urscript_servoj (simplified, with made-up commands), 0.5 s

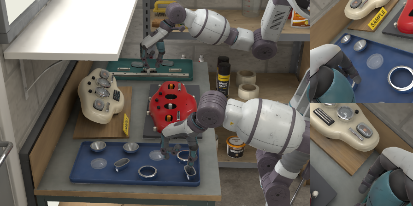R joints 15 25 1 117 32 -79 -6, 583 -293 96, -1 0 -100, 95 31 -1, 11, tips 21 36 153, 23 80 155, 9 54 93. L joints -7 36 13 122 50 -67 -17, 456 386 68, -1 0 -100, -90 43 1, 41, tips 22 -16 153, 21 -100 155, 8 -54 93. Torso joints 538. Base. Camera 451 1592 925, 6 -88 -48, -100 -6 -1
right: servoj([0.2601, 0.4345, 0.0156, 2.0344, 0.5612, -1.3833, -0.1055])
right: rq_move(231)
right: set_thumb([0.021, 0.036, 0.153])
right: set_index([0.023, 0.080, 0.155])
right: set_middle([0.009, 0.054, 0.093])
left: servoj([-0.1214, 0.6286, 0.2348, 2.1285, 0.8692, -1.1770, -0.3017])
left: rq_move(167)
left: set_thumb([0.022, -0.016, 0.153])
left: set_index([0.021, -0.100, 0.155])
left: set_middle([0.008, -0.054, 0.093])
set_torso([0.538])
set_base([0.000, 0.000, 0.0000])

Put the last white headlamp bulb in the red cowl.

right: servoj([0.2555, 0.4606, 0.1039, 1.9087, 0.5609, -1.2898, -0.1167])
right: set_thumb([0.021, 0.035, 0.153])
right: set_index([0.023, 0.081, 0.155])
left: servoj([-0.1220, 0.6286, 0.2346, 2.1275, 0.8690, -1.1768, -0.3023])
left: rq_move(166)
left: set_thumb([0.022, -0.015, 0.153])
left: set_middle([0.008, -0.054, 0.094])
set_base([0.000, 0.000, 0.0002])
